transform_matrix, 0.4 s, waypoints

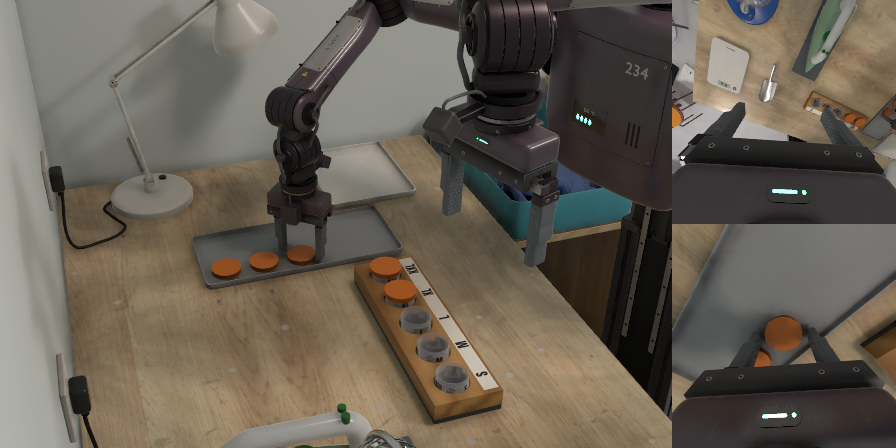R 372 -464 826, 0 0 -100, -49 87 0, 68. L 558 179 1270, 0 0 -100, 0 -100 0, 110. Base. Camera 1148 722 1774, -49 -68 -53, -81 59 -1
right matrix: -0.873 -0.487 -0.003 0.372 -0.487 0.873 -0.001 -0.464 0.004 0.001 -1.000 0.826; gripper: 0.068
left matrix: 1.000 -0.001 0.004 0.558 -0.001 -1.000 0.000 0.179 0.004 0.000 -1.000 1.270; gripper: 0.110
base: 0.000 0.000 0.000

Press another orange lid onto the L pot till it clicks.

right matrix: -0.874 -0.487 -0.004 0.372 -0.487 0.874 -0.002 -0.465 0.004 0.000 -1.000 0.819
left matrix: 1.000 0.000 0.002 0.558 0.000 -1.000 0.000 0.179 0.002 0.000 -1.000 1.269
